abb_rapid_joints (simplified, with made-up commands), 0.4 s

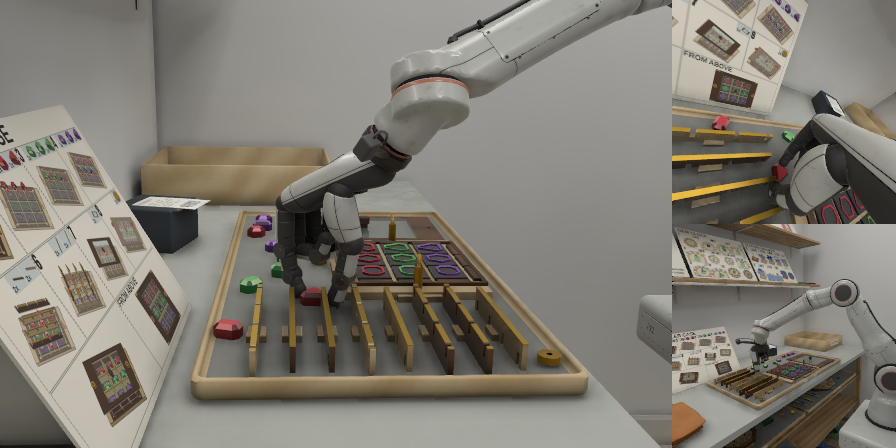R joints -15 23 94 -56 53 64, 722 82 37, 1 -1 -100, 80 -60 1, 19, tips 21 37 177, 22 92 178, 9 62 106, -14 57 94, -31 55 85. Torso joints 373. Base. Camera 765 954 332, -7 -97 -23, -100 7 2
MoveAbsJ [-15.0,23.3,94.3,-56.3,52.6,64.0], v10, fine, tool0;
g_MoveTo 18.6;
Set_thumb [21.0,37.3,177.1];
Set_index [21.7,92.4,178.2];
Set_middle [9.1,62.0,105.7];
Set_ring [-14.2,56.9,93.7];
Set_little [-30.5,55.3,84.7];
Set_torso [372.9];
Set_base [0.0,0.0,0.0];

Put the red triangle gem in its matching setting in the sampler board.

MoveAbsJ [-15.1,23.5,94.6,-57.1,52.3,64.9], v10, fine, tool0;
g_MoveTo 0.0;
Set_thumb [21.4,46.9,176.6];
Set_index [22.3,83.5,178.4];
Set_middle [9.0,62.0,105.9];
Set_ring [-14.3,57.3,93.6];
Set_little [-30.1,55.3,84.9];
